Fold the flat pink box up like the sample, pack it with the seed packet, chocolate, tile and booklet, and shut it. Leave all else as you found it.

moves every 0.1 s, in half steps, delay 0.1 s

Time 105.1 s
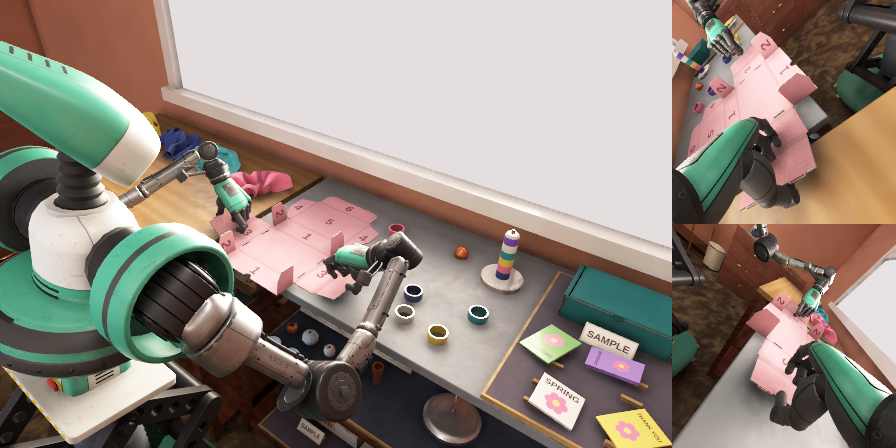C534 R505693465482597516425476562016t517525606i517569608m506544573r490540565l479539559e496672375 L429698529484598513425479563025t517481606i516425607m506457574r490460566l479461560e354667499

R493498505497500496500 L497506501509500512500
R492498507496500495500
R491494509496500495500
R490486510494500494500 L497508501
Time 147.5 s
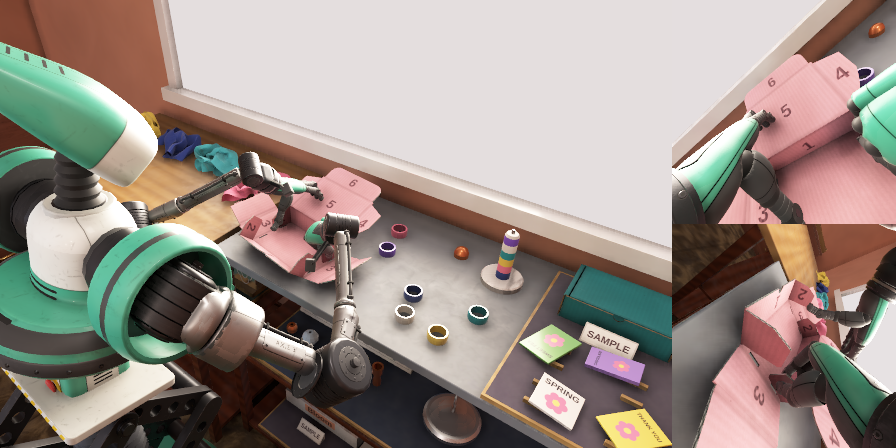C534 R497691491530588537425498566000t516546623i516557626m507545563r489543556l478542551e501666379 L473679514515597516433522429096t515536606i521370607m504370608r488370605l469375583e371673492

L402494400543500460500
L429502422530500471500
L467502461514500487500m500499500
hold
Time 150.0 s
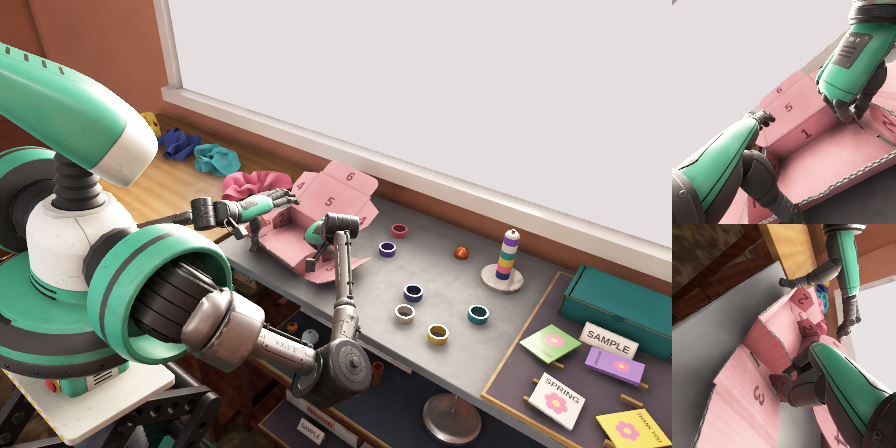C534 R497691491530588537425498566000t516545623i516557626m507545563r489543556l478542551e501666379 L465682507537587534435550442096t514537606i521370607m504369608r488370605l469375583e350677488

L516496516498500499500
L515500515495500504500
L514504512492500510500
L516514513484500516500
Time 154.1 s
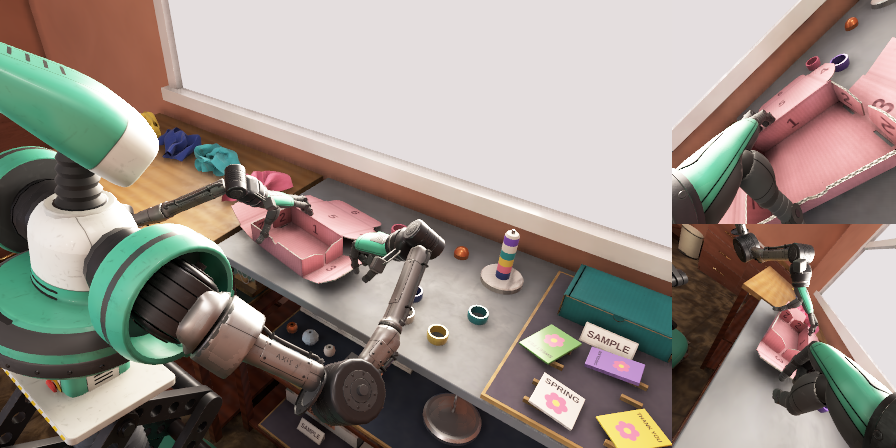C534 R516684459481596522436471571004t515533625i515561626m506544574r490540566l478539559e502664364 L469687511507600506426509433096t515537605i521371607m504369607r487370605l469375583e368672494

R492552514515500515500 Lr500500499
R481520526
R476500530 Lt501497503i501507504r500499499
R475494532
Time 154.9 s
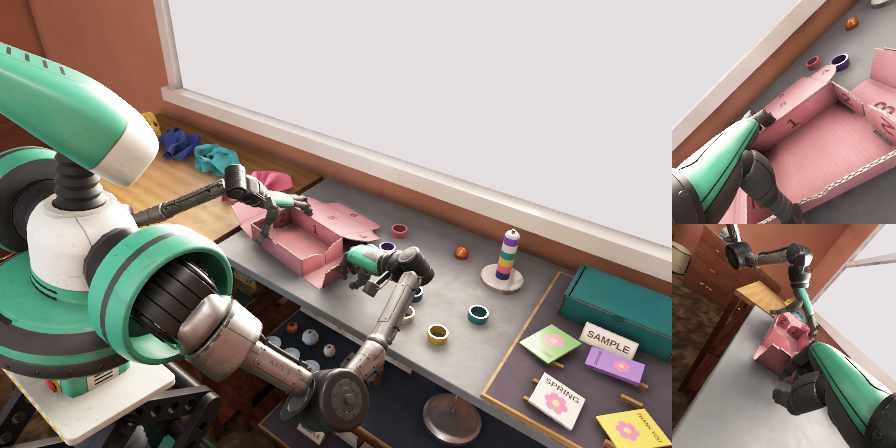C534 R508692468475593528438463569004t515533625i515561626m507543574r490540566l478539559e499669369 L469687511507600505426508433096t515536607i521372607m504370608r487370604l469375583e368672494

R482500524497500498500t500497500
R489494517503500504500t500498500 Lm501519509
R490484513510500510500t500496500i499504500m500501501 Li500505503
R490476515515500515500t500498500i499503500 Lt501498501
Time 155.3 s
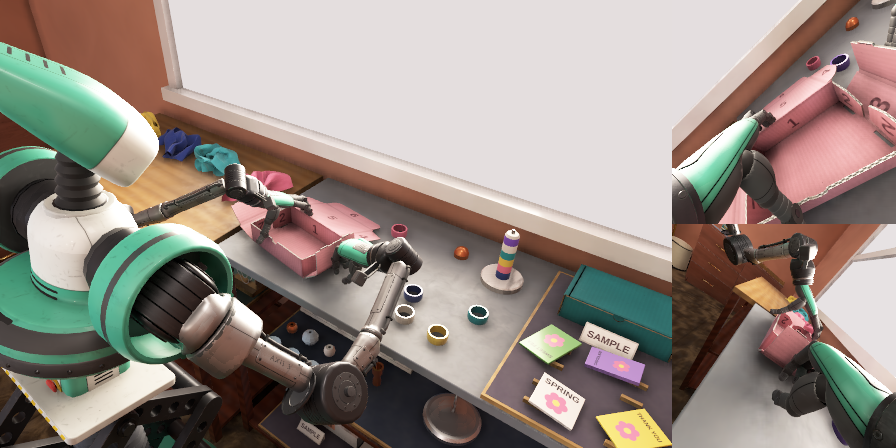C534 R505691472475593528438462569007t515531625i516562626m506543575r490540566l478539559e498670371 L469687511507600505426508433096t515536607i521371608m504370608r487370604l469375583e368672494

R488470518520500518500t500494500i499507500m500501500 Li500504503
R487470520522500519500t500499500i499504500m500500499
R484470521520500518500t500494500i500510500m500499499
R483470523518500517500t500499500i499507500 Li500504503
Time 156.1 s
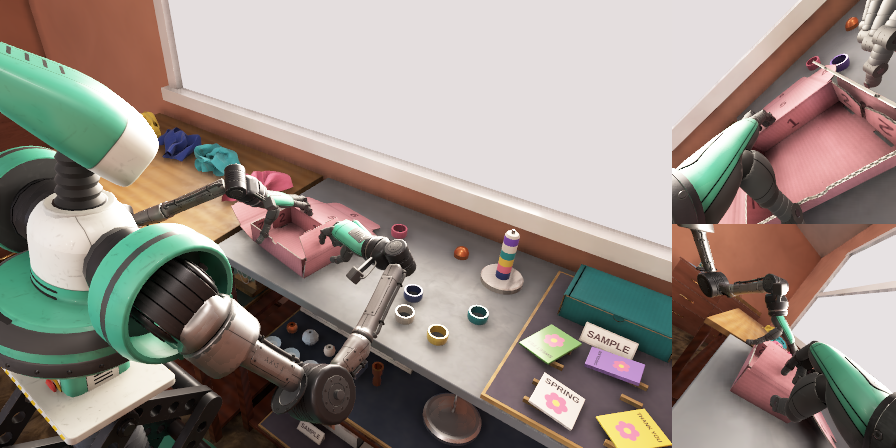C534 R496678481457577548448436557022t515522625i515575625m506543574r490540566l478539559e493674377 L469687511507600505426508433096t515536606i521371607m504369608r487370604l469375583e368671494

R473516536490500492500t500497500i500506500
R485514524480500482500t500499500 Lm501520508
R490510513474500477500i500501500 Li500504502
R491510511474502477500t500504500
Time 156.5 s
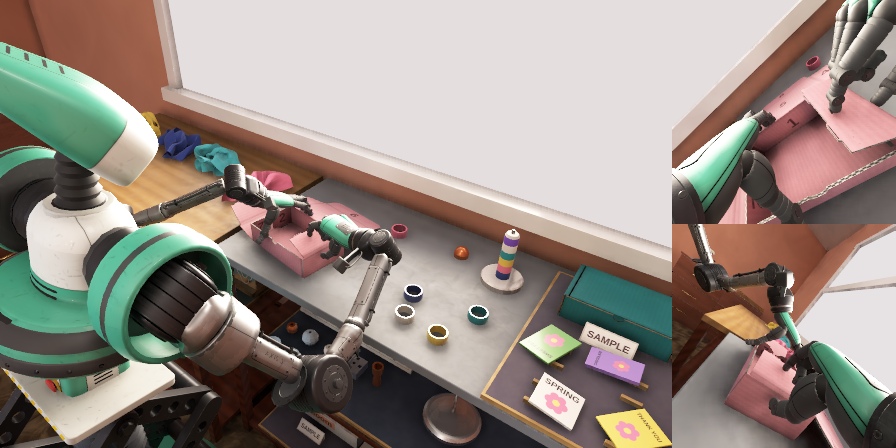C534 R491681487463584541444445562029t515519625i515582625m506543574r490540566l478539559e495672381 L469687511507600505426509433096t515536606i521370608m504369608r487370604l469375583e368671494

R495510509476502477500i500492500
R498510508478500481500t500502499i500498500
R499512506478500481500t501507499i501492500m500500498r500500499l501501499 Li500503502
R500514504478500481500m500500497r500500498l501501498
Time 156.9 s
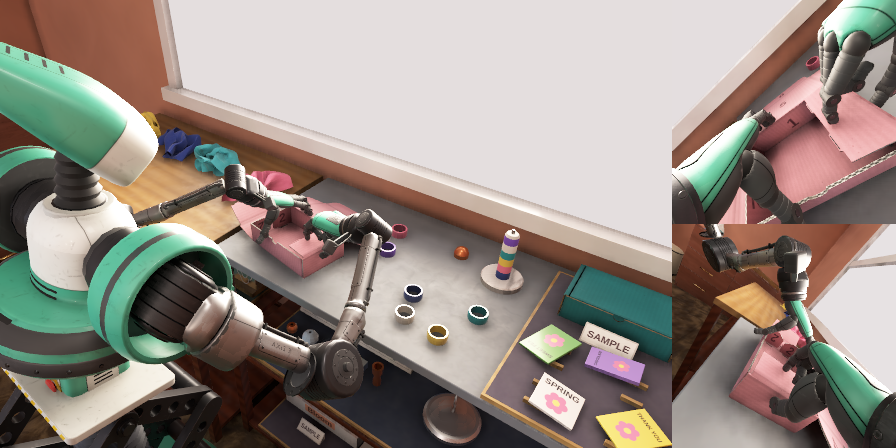C534 R490683488477594526437465569026t515521624i515580625m506543574r490540566l478539559e499668384 L469687511507600505426508433096t515536606i521371607m504369608r487370604l469375583e368671494

R500514504478500481500r500500497
R499514506480500482500t500506499i500493499m500500498
R499514506480500482500i500493499l500500499
R499516506480500482500t500506499m500500499
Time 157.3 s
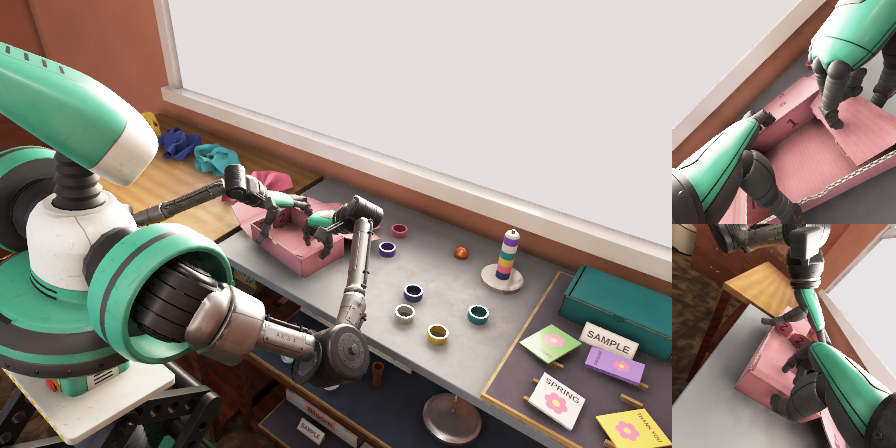C534 R490685488490599512434484573020t515525624i515577625m506543571r490540563l479540557e501664389 L469687511507600505426509433096t515536606i521371607m504369608r487370604l469375583e368671494

R499516506478500481500
R499516506478500481500
R499516506478500481500t501507499i501495500m500500499 Li500502502
R499518506480500482500t501508499i501495500r500501499l500500499
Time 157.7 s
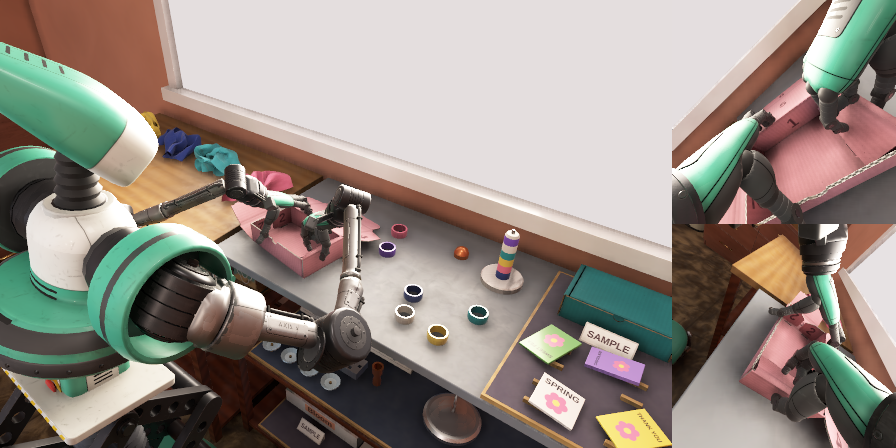C534 R490688488505600495433507574016t515527624i515572624m506543570r490540563l479540557e501660395 L469687511507600505426508433096t515536606i521371607m504369608r487370604l469375583e368671494

R497518505478500481500t501510498i501494500m500500499r500501498 Lm501520509
R497518505475500479500t501512497i501494499m500500499
R496518507473498478500t501513497i500494499m500500498l501501499
R496518507475498479500t501514497i500494499r500500499l501501499
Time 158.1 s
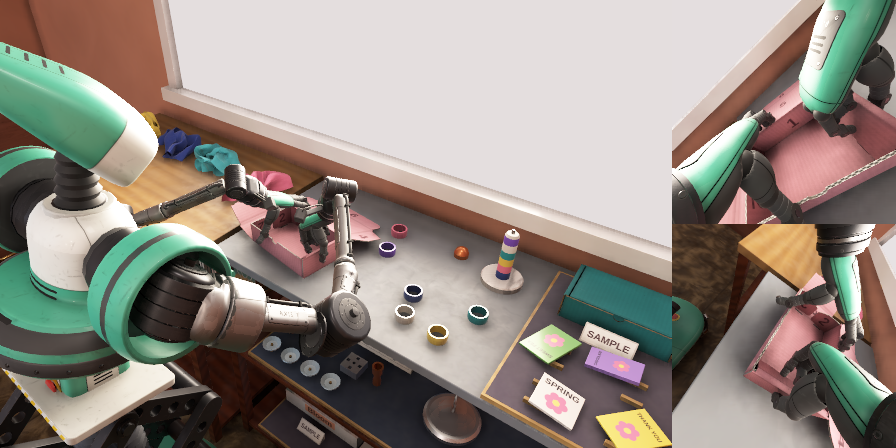C534 R491690487518597481436526572011t515529623i516567624m506543569r490541561l478540556e501656402 L469687511506600505426508433096t515536606i521370607m504369608r487370604l469375583e368671494

R496514507484500487500t501515496i500495499m500501498r500500498l500501498
R500512504494500494500t502518495i501494499r500501498
Rt502518495m500501498r500501498l500500498 Lm501521509
Rt502519495i501493499m500500498r500501498
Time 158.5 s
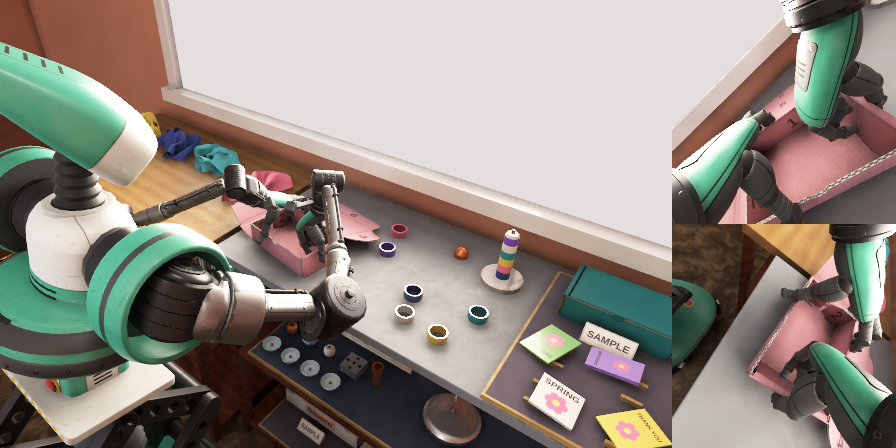C534 R491690488525593474438536569012t515527624i516566624m506544567r490542559l478541554e500655405 L469687511506600505426508433096t515536606i521370607m504369608r487370604l469375583e368671494

Rt502522493i501491498m500500498l500501498
R502510501t502523493i501490498
Rt502524492i501489498
R503510499t503525492i502488497l501500500
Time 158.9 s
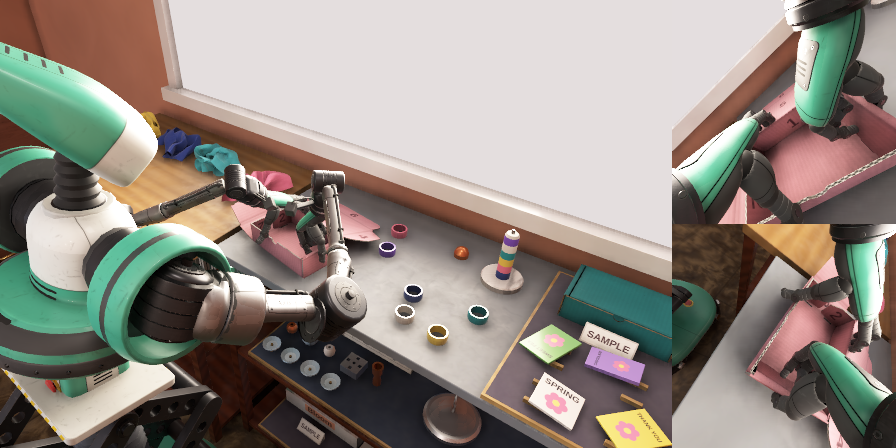C534 R491690487525593474438536569012t515528624i516566624m506544565r490542557l478542552e500655405 L469687511506600505426508433096t515536606i521370607m504369608r487370604l469375583e368671494

R505508498t503526491i502486496
R505508498
R505508498t503526490i502483495m500500499r500500499
Rt503526490i502481494
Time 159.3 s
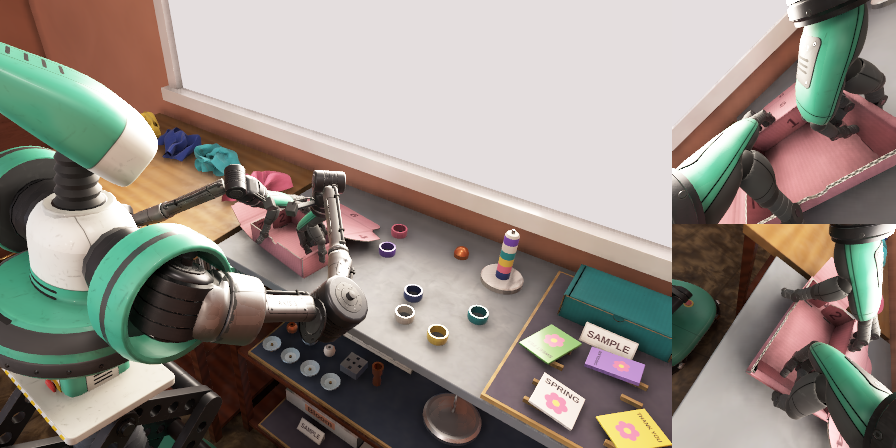C534 R491690487525593474437536569010t515530624i516567624m506544564r490542557l479542552e500655405 L469687511507600505426508433096t515536606i521370607m504369608r487370604l469375583e368671494

R503508499498500499500t503527490i502480494r500501499 Lt500498501i500503501
R504506497507500508500
R505504498518500517500
R504502500524500523500 Lm501522509
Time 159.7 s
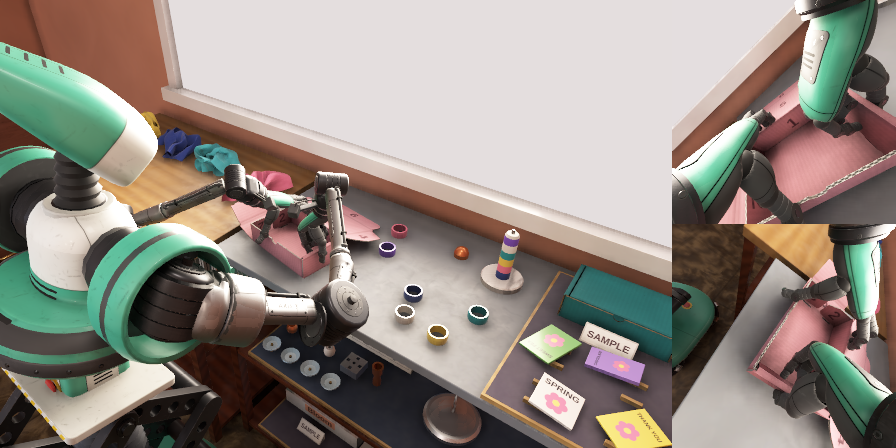C534 R492690486519596480436528571004t515535623i516562623m506544564r490543557l479541552e501657401 L469687511506600505426508433096t515537605i521371607m504369608r487370604l469375583e368671494

R502502501527500526500t504526489i503482494m500501499r500500499l500500499 Lt501498502
R501502503527500526500
R499502502527498526500 Li501502502
R498504503526498523500
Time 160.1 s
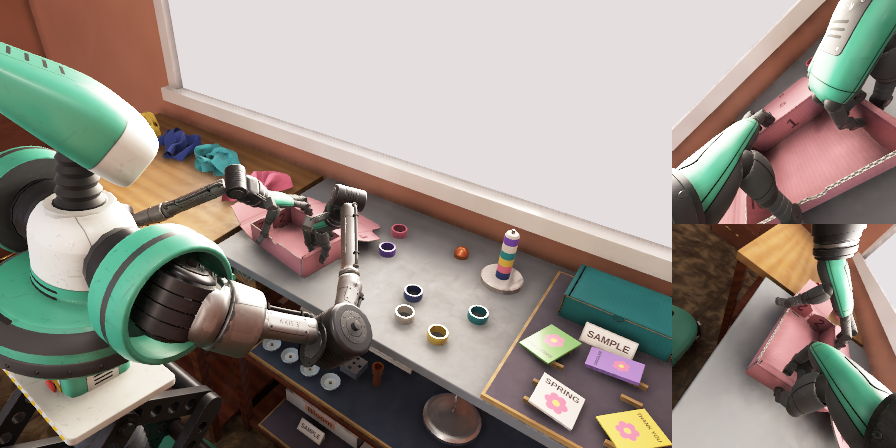C534 R492690486503600498433504574000t516536622i516558623m506545562r490543556l478542551e501662392 L469687511506600506426508433096t514536606i521371607m503370608r487370604l469375583e368671494

R498506503526500523500i502487495
R497516505518500517500t503523490i502488495
R496526507509500512500
R495532509503500506500t502523491i503485493 Lt502499501
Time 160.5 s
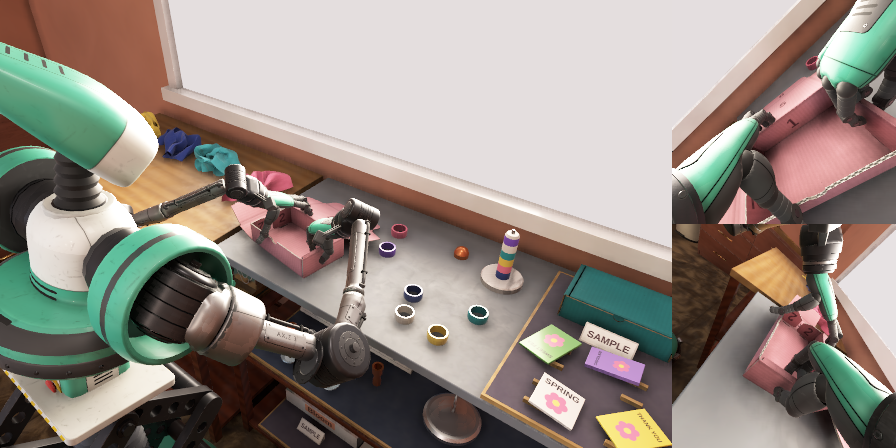C534 R492690486493599510433487574001t516536622i516557623m506546562r490543556l478542551e500665387 L469687511506600506426508433096t514536606i521370607m504369608r487370604l469375583e368671494

R495536509 Lm502522509
R495540509
R495544509496500503500
R495546509490500497500i502487494
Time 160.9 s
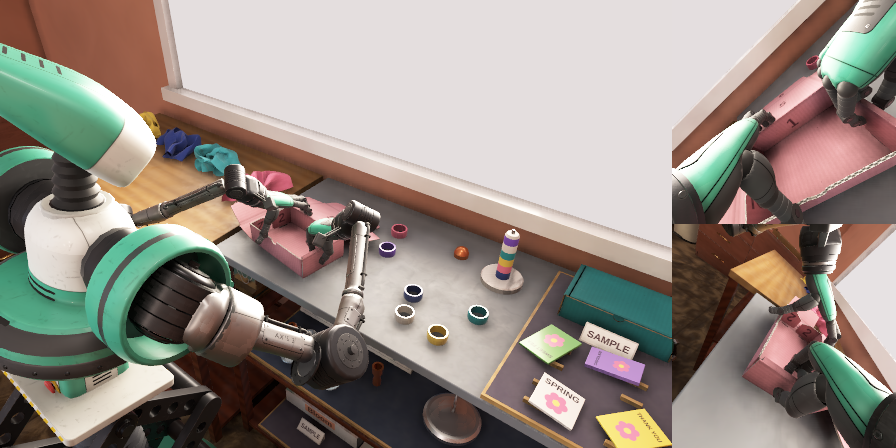C534 R492690487493599511434487574001t516535623i517556622m506546561r490543556l478542551e500665387 L469687511506600505426508433096t515536606i521370607m503369608r487370604l469375583e368671494

R494548510484500491500
R491550511481500489500
R491550511479500488500 Lm503523509
R492550510482498492500
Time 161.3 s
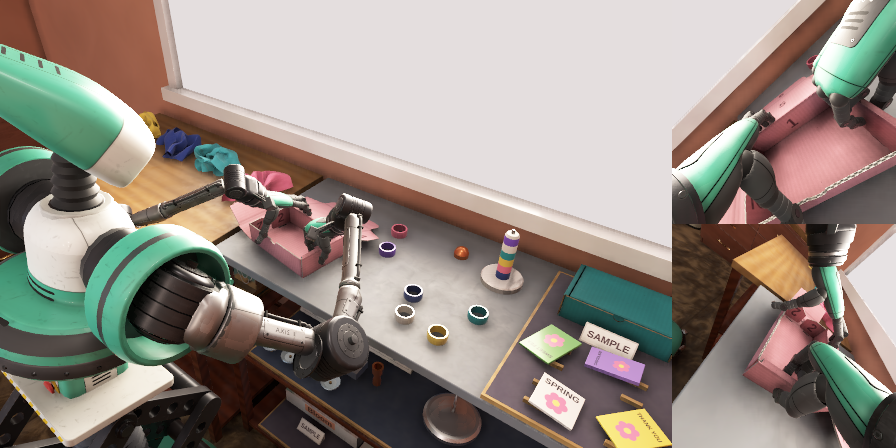C534 R491691487503600501433501575001t516533623i517554621m506545558r490543556l478542551e501663392 L468687511506600505427508433096t515536606i521370607m503369608r487370604l469375583e368671494

R496548507485498494500i502489496
R497546505487500495500 Li502503503m504523509
R497546505489500496500
R498544503491500500500
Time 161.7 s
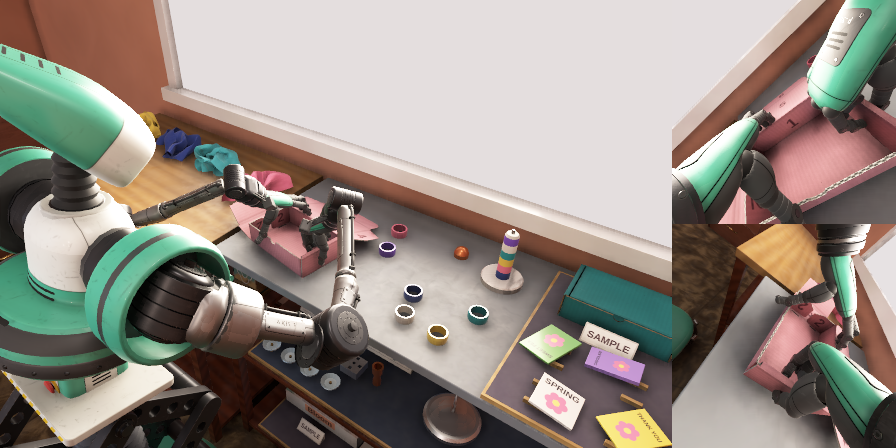C534 R491692488509599494434511574002t515531624i518552620m506545558r490543556l478542551e501661395 L468687511506600505427508432096t515536606i521370607m503369608r487370604l469375583e368671494

hold
R501540503
Li502502502
R502538501t503532487i501490496
R503528499t503534486i501488495 Lt502499500i502502501
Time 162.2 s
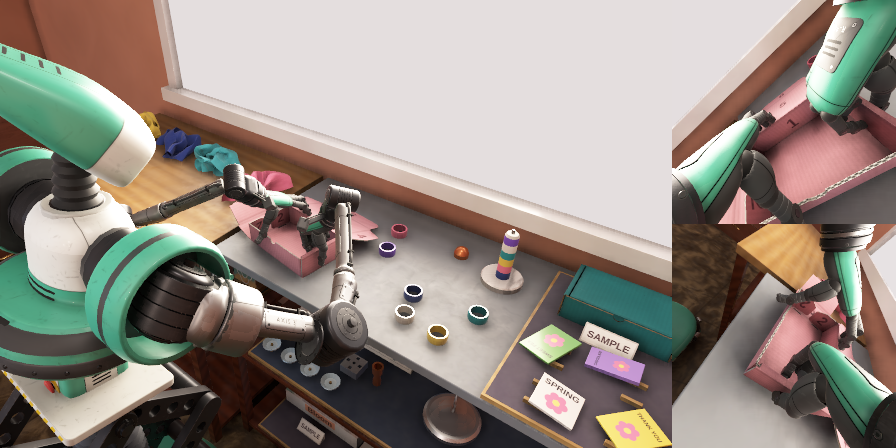C534 R490692488510599492434513574003t515531624i518551620m506545559r490543556l478542551e500661396 L468687511506600505427508432096t515536606i521370608m503370608r487370604l469375583e368672494

R504516497t504534485 Li501503501m504522509
R506506497i502487494
R506498497 Lm505522509
R506494497503500504500 Lt502498502
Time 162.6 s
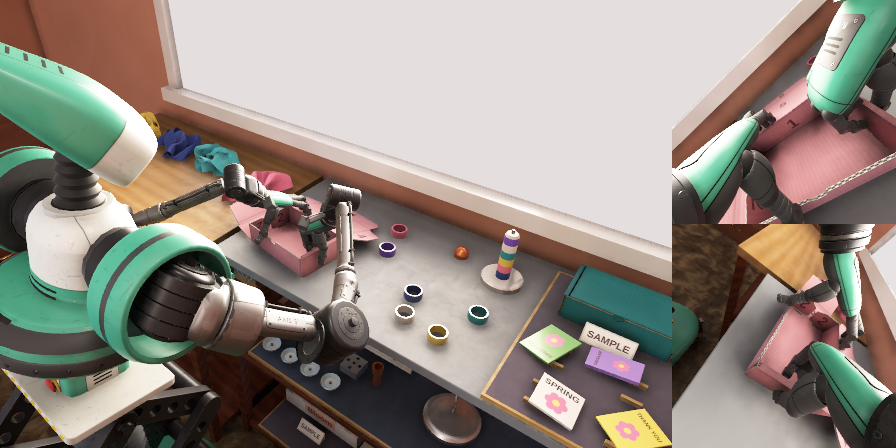C534 R491692487510599491434513574002t515533624i517553621m506546561r490543556l478542551e501661396 L469687511506600505427508432096t516537605i522371607m504371608r487370604l469375583e368672494

R506490497504500505500 Lt502497502i500501501m504521509
R505488498505500507500 Lt501497502
R504486500507500508500t504531486i503485492 Lt500497502m503520509
R504488500509500509500
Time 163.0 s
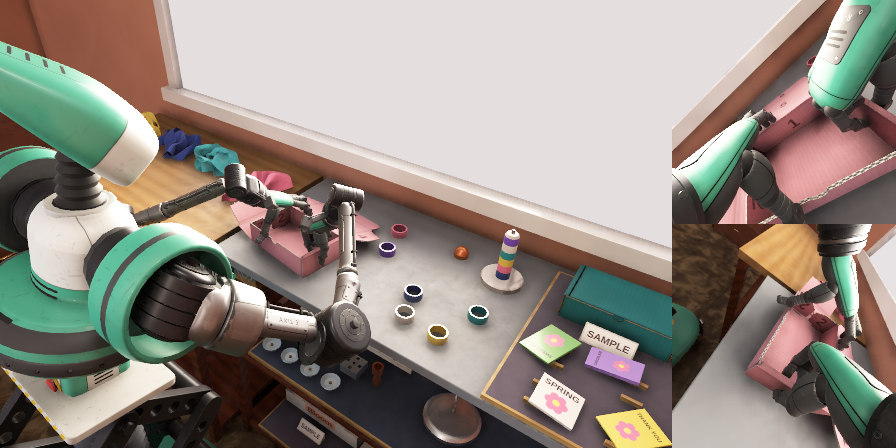C534 R491691487507599492433511574001t515533624i517552621m506547562r490543556l478542551e501661395 L469687511506600505426508433096t517537605i522371607m505371608r487370604l469375583e368671494

R504490500511500509500e506500481 Lt499497502i499501500
R504490500512502511500 Lt499497502m503519509
R504492500512502511500i503487493 Lt498497502i498500500m502519509
hold
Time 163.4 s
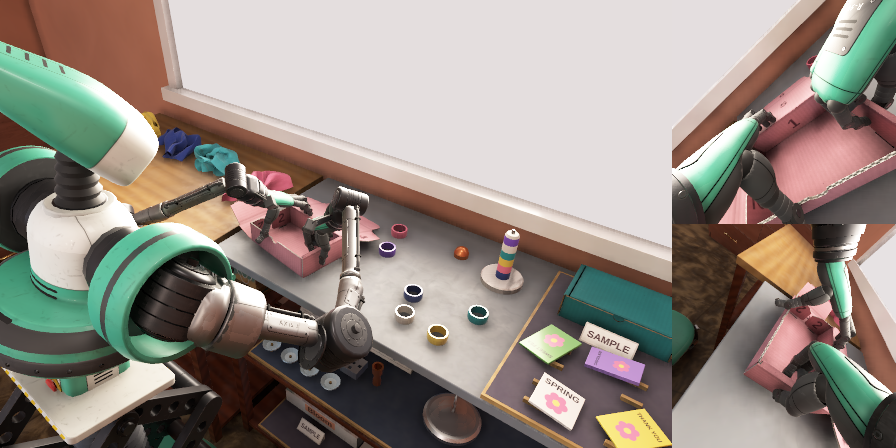C534 R491690486502600498433503574001t515534624i517552621m506547562r490543556l478542551e502661391 L469687511506600505427508433096t516537605i522371607m505370608r487370604l469375583e368671494

R503494502
Ri503486492 Lm502519509
hold
R503496504503500504500t504535485i504481490 Lt498497502
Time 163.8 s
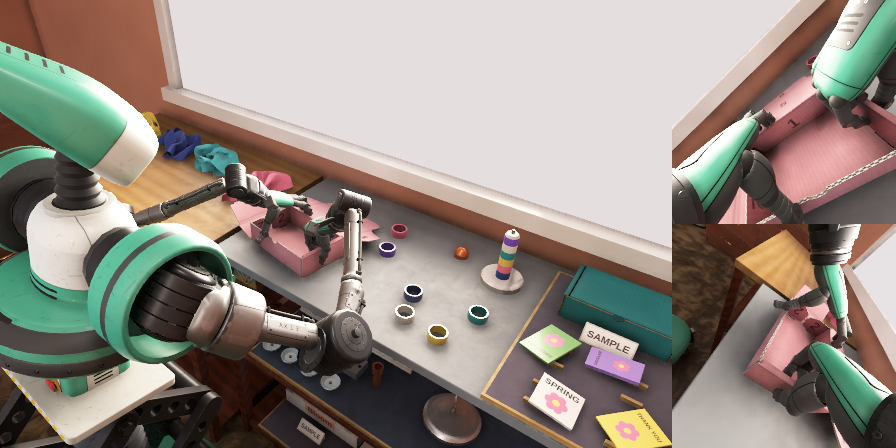C534 R491690486501600499433501574001t515534624i517552621m506547562r490543556l478542551e502662391 L469687511506600505427508433096t516537605i521370607m505370608r487370604l469375583e368671494

R501504503504500505500 Lm502519509
R501512503
R500518504i504481490 Lm502518509
R502524505497500501500 Lt499497502
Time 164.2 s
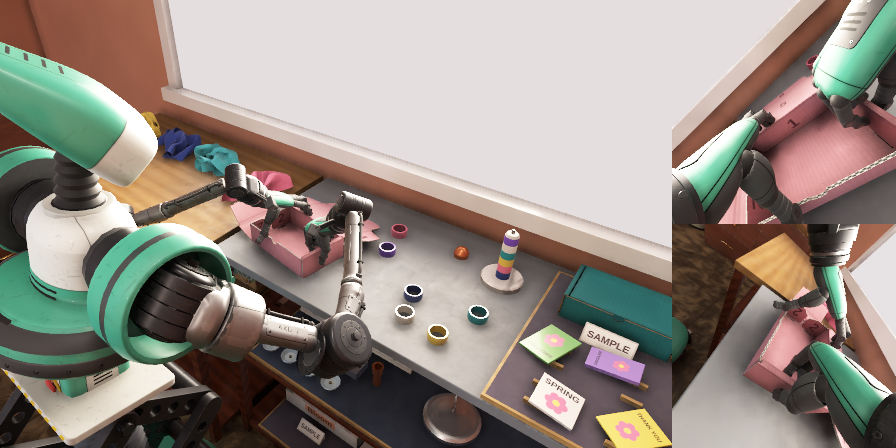C534 R491690486501600502433499574001t515533625i517552621m506547561r490543556l478542551e501662390 L469687511506600505427508433096t515537605i521370607m504370608r487370604l469375583e368671494

R501530507493500496500
R500536509490500494500 Lm502519509
R498536508489500496500t504536483i503483491 Li500501501
R498538508490500497500
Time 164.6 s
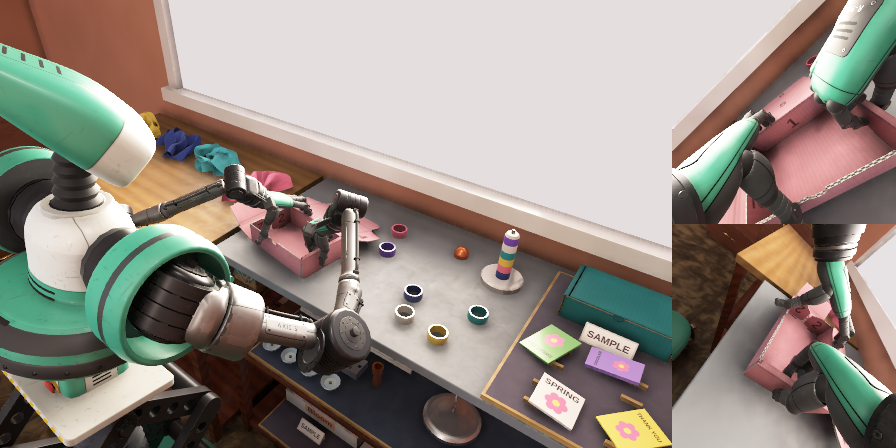C534 R491691486506600497433506574000t515534625i517551621m506546560r490543556l478542551e501661393 L469687510506600506427508433096t514536606i520370606m504369608r487370604l469375583e368671494

R499538506492500498500 Lt500499501
R499540506491500500500
hold
Li501502502
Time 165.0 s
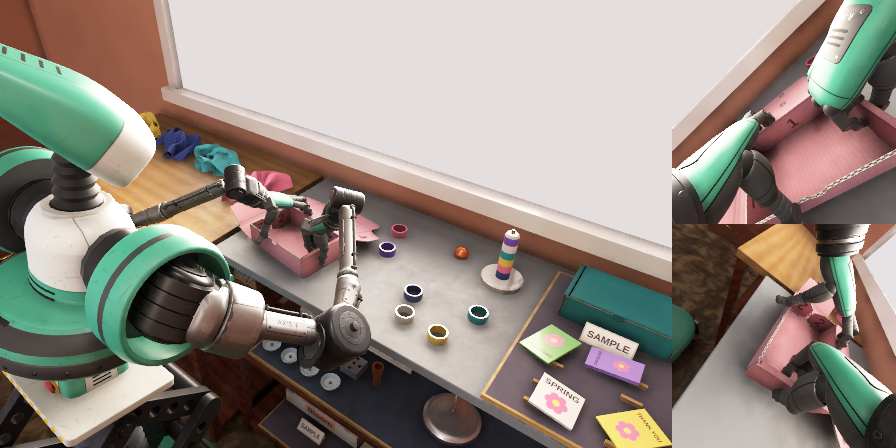C534 R491691487508599494434510574000t516533625i519551621m506546560r490543556l478542551e501660394 L469687510506600506427508433096t514536606i520370607m504369608r487370604l469375583e368671494

hold
R499538506
L499528502
L497502501493502508500t501500500
L497474498498502503500i501503501
R500536504494500499500 L495460497501502498500i500501500
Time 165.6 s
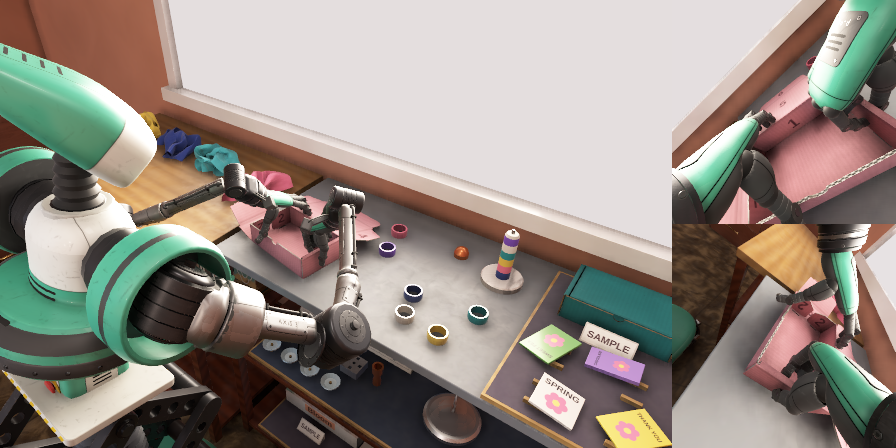C534 R491691487508599494434510574000t516533625i519550621m506546560r490543556l478542551e501661394 L468685510506600506426509433096t515536606i521372608m506380614r487370604l469375583e368671494

R499532502493500496500 L494460499503500495500i500499499m500504501
R499530502491500495500 L496460500504500493500m498488495
R500528500490498497500 L497462501507500492500m498485493
R500526500489498496500 L498462499508500493500m498487493
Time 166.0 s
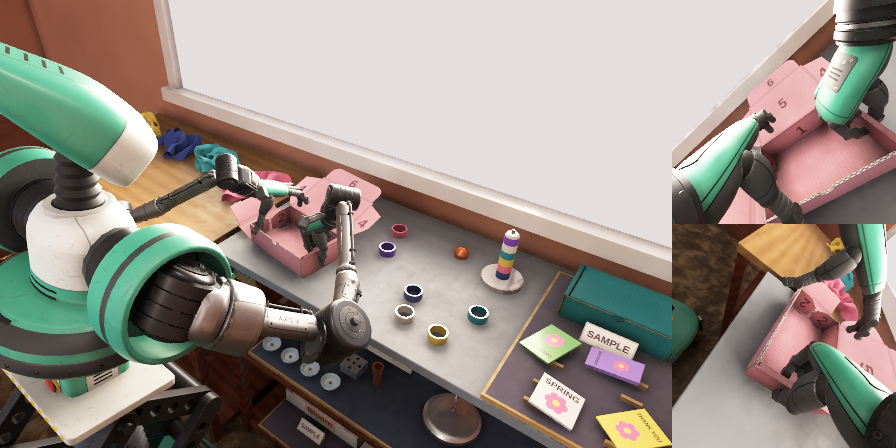C534 R491692487512599489434516574000t516533625i519550621m506546561r490543556l478542551e501659396 L467676509512599510427515434096t515536606i521371607m505377612r487370604l469375583e367670496

R503524499490500494500 L498464499507500492500m499493496
L500478500505500496500
L501494503501500498500
hold
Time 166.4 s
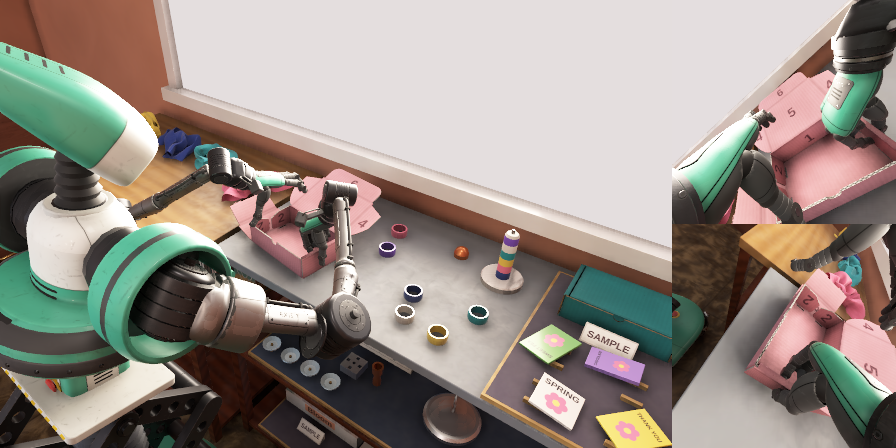C534 R491692487515598486435520573000t516533625i519551621m506545562r490543556l478542551e501659398 L467670509515598514428521434096t515536606i521371607m504370609r487370604l469375583e367669496

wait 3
L503504502
L503506502
hold
hold
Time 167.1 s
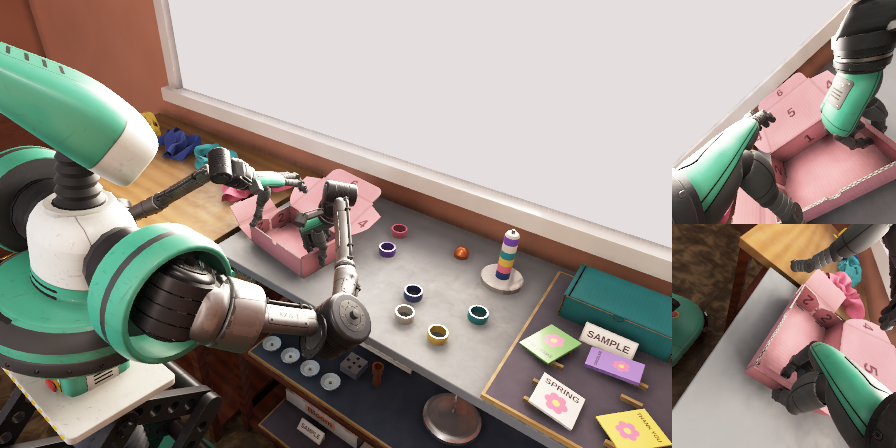C534 R491692487514598486435520573000t516533625i519551621m506545562r490543556l478542551e501659398 L467671509515598514428521434096t515536606i521371607m504370608r487370604l469375583e367669496

hold
Lt500500501i499501501m500501500
Lt500496505i498506506m500519506r500509505l500501502
Lt501489511i496514512m500558501r500542511l501518516
Lt500481513i495518513m502577478r501580489l506561519
Lt500481511i496518510m503563462r502576465l509581491
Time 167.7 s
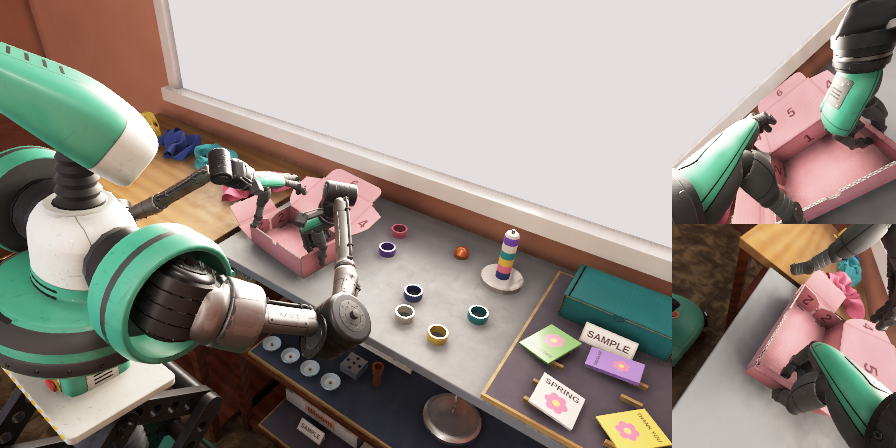C534 R491692487514598486435520573000t516533625i519551621m506545562r490543556l478542551e501659398 L467671509515598514428521434096t516529614i518379616m503409614r487396614l470385594e367669496

Lt501487507i498512506m503530468r505546456l508565458
Lm501508485
Lm500502494l501503480
Lt499499500m500501496l500500495
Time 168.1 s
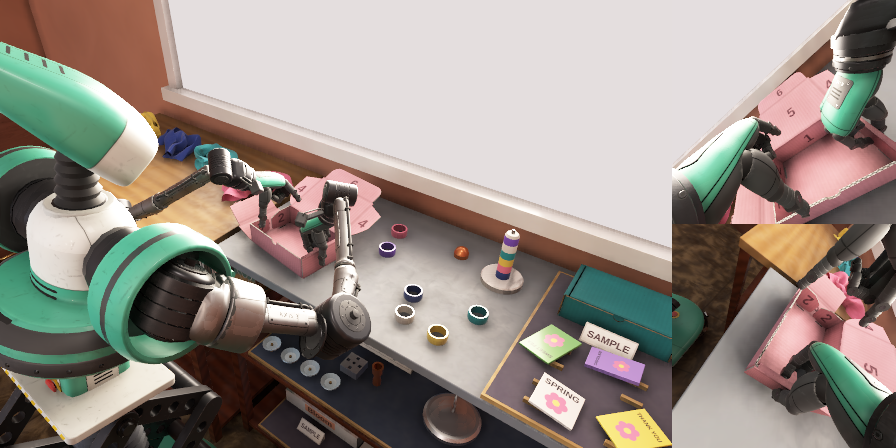C534 R491692487514598486435520573000t516533625i519551621m506545562r490543556l478542551e501659398 L467671509515598514428521434073t517513623i516394623m506455578r490460571l479462563e367669496

Lr500500498
Lr500500498l501500498
Lr500500498
Lr500500498
Lr500500498
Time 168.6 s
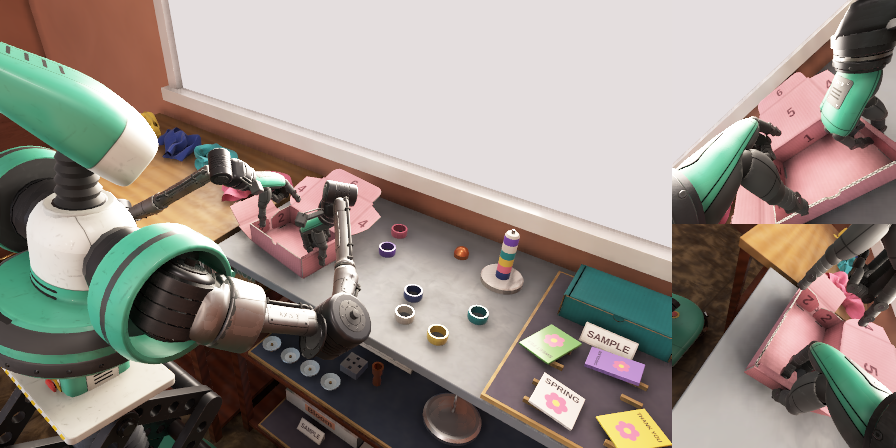C534 R491692487514598486435520573000t516533625i519551621m506545562r490543556l478542551e501659398 L467671509515598514428521434072t515512623i516394624m506456574r490460568l479461560e367669496

L499502506502510501500t500489502i500510502
L493500517501530503500t500484502i500516502
L485496526500546504500t500484501i500516501
L483494531500552504500t500488500i500512500
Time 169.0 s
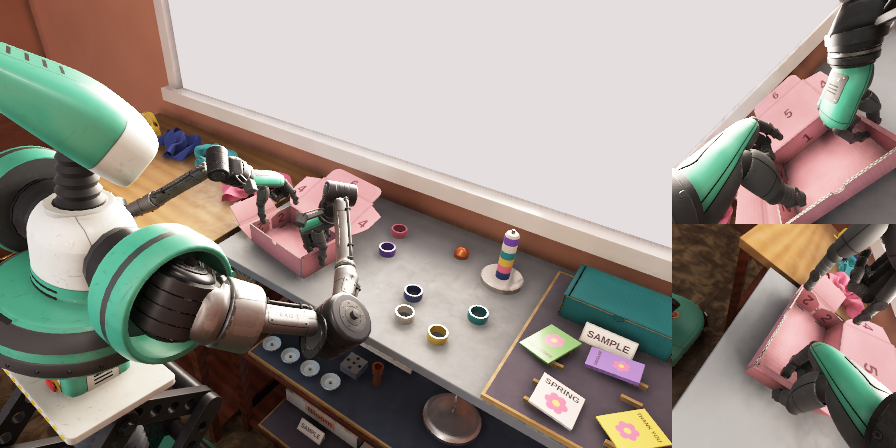C534 R491692487514598486435520573000t516533625i519551621m506545562r490543556l478542551e501659398 L465671511515598511416519449050t515498625i516409626m506456574r490460567l479461560e362668498

L483494531500554504500t499489500i499511500
L483496531500554504500t499487500i499512500
L484496532500554504500t500487500i500512500
L484498530500554504500t500490500i500512500
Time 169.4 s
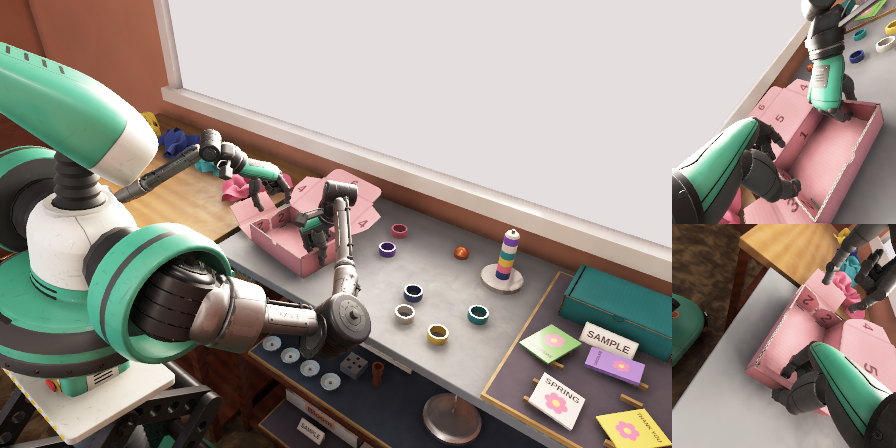C534 R491692487514598486435520573000t516533625i519551621m506545562r490543556l478542551e501659398 L461670517515599505403515484029t515484625i515423626m506456574r490460567l479461560e355662502

L486496529500554504500t500491500i500513500
L484498528500552504500t500491500i500513500
L486494529500552504500t500490500i500507500
L484496528502554505500t501498499i501504499
